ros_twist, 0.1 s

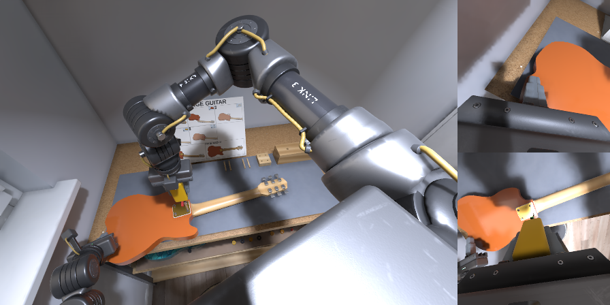R 457 -47 227, 1 -2 -100, -33 -94 1, 42. L 506 238 75, 71 -3 -70, -4 -100 0, 0. Base. Camera 117 -39 747, 58 -32 -75, -49 -87 0

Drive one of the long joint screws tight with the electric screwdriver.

right_twist: {linear: {x: 0.000, y: 0.000, z: 0.000}, angular: {x: 0.00, y: 0.00, z: 0.00}}
right_gripper: {position: 0.032}
left_twist: {linear: {x: 0.000, y: 0.000, z: 0.000}, angular: {x: 0.00, y: 0.00, z: 0.00}}
left_gripper: {position: 0.000}
cmd_vel: {linear: {x: 0.000, y: 0.000}, angular: {z: 0.00}}
